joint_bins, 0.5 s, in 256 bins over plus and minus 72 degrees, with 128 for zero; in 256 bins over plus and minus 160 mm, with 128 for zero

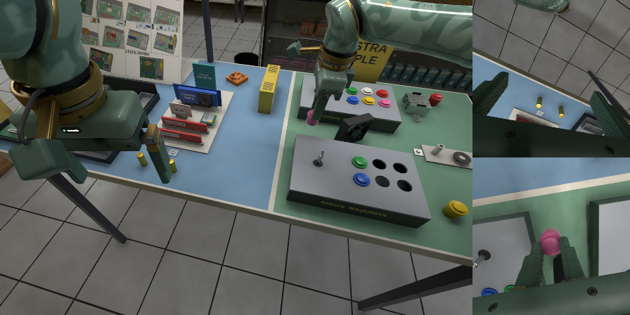R joints 107 27 -104 69 -110 98 -70, 610 -196 102, 1 1 -100, 98 -17 1, 23. L joints 131 45 -103 132 144 -100 114, 350 160 202, 0 0 -100, 0 100 0, 110. Torso joints 283. Base. Camera 165 0 463, 63 0 -77, 0 -100 0

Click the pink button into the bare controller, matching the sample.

141 164 125 174 124 134 135 29 128 128 128 128 128 128 128 255 128 128 128 128
